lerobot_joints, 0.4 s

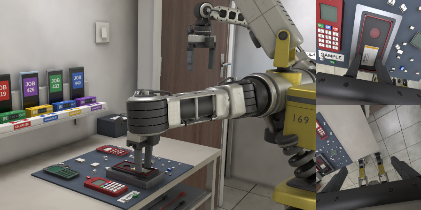R joints 134 17 -102 83 -49 98 -116, 401 -44 332, 0 0 -100, 0 -100 0, 110. L joints 76 89 -82 133 85 -85 57, 298 334 55, 1 0 -100, 22 -97 0, 37. Torso joints 287. Base. Camera -486 1020 466, 71 -67 -20, -68 -73 2
{"right_j1.pos": 134.1, "right_j2.pos": 17.1, "right_j3.pos": -102.4, "right_j4.pos": 82.5, "right_j5.pos": -48.8, "right_j6.pos": 97.6, "right_j7.pos": -116.5, "right_grip.pos": 100, "left_j1.pos": 76.0, "left_j2.pos": 88.8, "left_j3.pos": -82.1, "left_j4.pos": 133.0, "left_j5.pos": 84.9, "left_j6.pos": -85.4, "left_j7.pos": 57.2, "left_grip.pos": 34, "t1.pos": 286.9, "forward.pos": 0.0, "left.pos": 0.0, "turn_left.pos": 0.0}

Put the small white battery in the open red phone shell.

{"right_j1.pos": 134.1, "right_j2.pos": 17.1, "right_j3.pos": -102.4, "right_j4.pos": 82.5, "right_j5.pos": -48.8, "right_j6.pos": 97.6, "right_j7.pos": -116.5, "right_grip.pos": 100, "left_j1.pos": 76.3, "left_j2.pos": 87.4, "left_j3.pos": -81.4, "left_j4.pos": 130.8, "left_j5.pos": 86.1, "left_j6.pos": -86.4, "left_j7.pos": 56.3, "left_grip.pos": 12, "t1.pos": 286.9, "forward.pos": 0.0, "left.pos": 0.0, "turn_left.pos": 0.0}
